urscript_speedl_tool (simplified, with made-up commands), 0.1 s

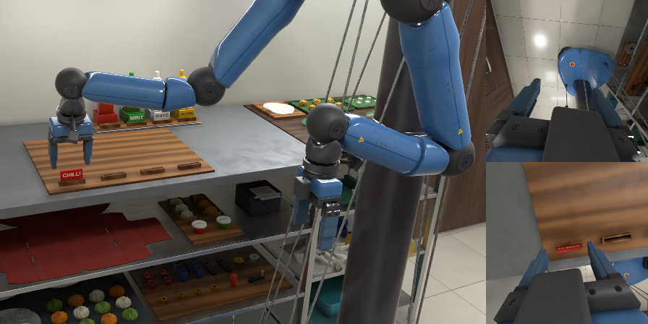R -399 598 1408, -12 97 23, 88 -1 47, 73. L 178 559 1041, 0 100 0, -38 0 93, 94. Base. Camera 673, 3 38 93, 100 -7 0

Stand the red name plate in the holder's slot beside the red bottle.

right: speedl(in_tool([-0.020, 0.010, 0.049, 0.00, 0.00, 0.00]), a=5)
right: rq_move(57)
left: speedl(in_tool([0.000, 0.000, 0.000, 0.00, 0.00, 0.00]), a=5)
left: rq_move(0)
set_base([0.000, 0.000, 0.00])
